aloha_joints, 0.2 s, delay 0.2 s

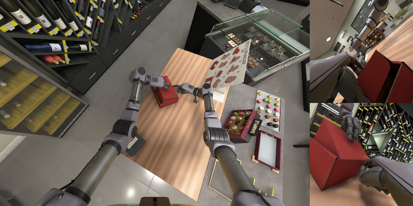R joints 37 11 48 75 -64 -69, 650 -189 897, 16 49 -85, 64 61 47, 0, tips 33 78 95, 26 110 121, 5 40 64, -11 38 59, -27 36 54. L joints 45 -15 55 48 -85 -88, 620 -56 993, 16 -39 -91, 12 92 -38, 80, tips 11 9 123, 24 -90 125, 5 -80 125, -11 -40 69, -27 -38 60. Torso joints 549. Base. Head 0 66. Camera 219 0 1639, 41 0 -91, 0 -100 0
[0.783, -0.256, 0.962, 0.835, -1.482, -1.531, 0.83, 0.011, 0.009, 0.123, 0.024, -0.090, 0.125, 0.005, -0.080, 0.125, -0.011, -0.040, 0.069, -0.027, -0.038, 0.060, 0.650, 0.195, 0.836, 1.305, -1.120, -1.210, 0.00, 0.033, 0.078, 0.095, 0.026, 0.110, 0.121, 0.005, 0.040, 0.064, -0.011, 0.038, 0.059, -0.027, 0.036, 0.054, 0.549, 0.000, 0.000, 0.000, 0.001, 1.153]

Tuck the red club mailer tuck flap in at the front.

[0.801, -0.270, 0.913, 0.781, -1.476, -1.531, 0.81, 0.011, 0.007, 0.123, 0.025, -0.090, 0.125, 0.005, -0.080, 0.125, -0.011, -0.040, 0.068, -0.027, -0.038, 0.059, 0.650, 0.194, 0.836, 1.303, -1.123, -1.212, 0.00, 0.033, 0.078, 0.095, 0.026, 0.111, 0.121, 0.005, 0.040, 0.064, -0.011, 0.038, 0.059, -0.027, 0.036, 0.054, 0.549, 0.000, 0.000, 0.000, -0.001, 1.153]
